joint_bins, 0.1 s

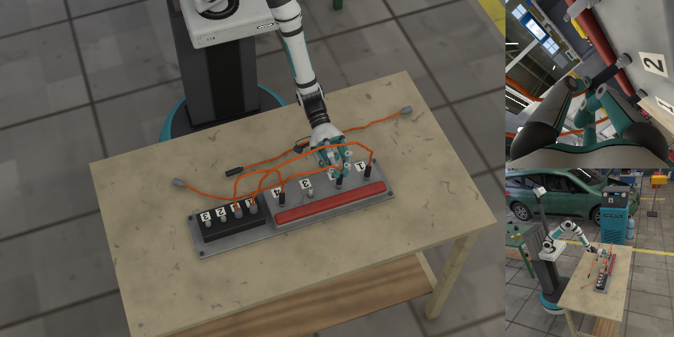R joints -22 44 113 24 -51 -99, 735 186 912, 95 4 -30, -4 100 0, 12, tips 0 -8 147, -20 7 93, 10 17 148, -8 12 145, -38 -13 146. Torso joints 654. Base. Camera 1724 -279 2618, -53 11 -84, 27 96 -4

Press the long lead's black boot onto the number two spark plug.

128 129 127 128 128 128 0 128 128 128 128 128 128 128 128 128 128 128 128 128 128 128 128 128 128 128
